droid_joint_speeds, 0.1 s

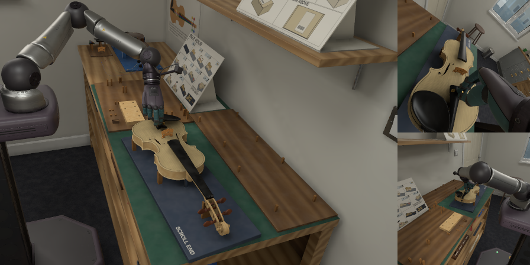R joints -48 67 -79 103 36 54 67, 490 -127 136, 2 1 -100, -20 -98 -1, 0, tips 15 39 125, 23 48 124, 6 52 124, -10 42 58, -21 41 53. Torso joints 708. Base. Camera 150 -1195 775, 37 77 -52, 92 -39 8

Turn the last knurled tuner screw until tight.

[0.55, 0.25, -0.02, -0.72, 0.13, 1.32, 1.46, 1.00, 0.000, 0.000, 0.000, 0.000, 0.000, 0.000, 0.000, 0.000, 0.000, 0.000, 0.000, 0.000, 0.000, 0.000, 0.000, 0.000, 0.000, 0.000, 0.00]
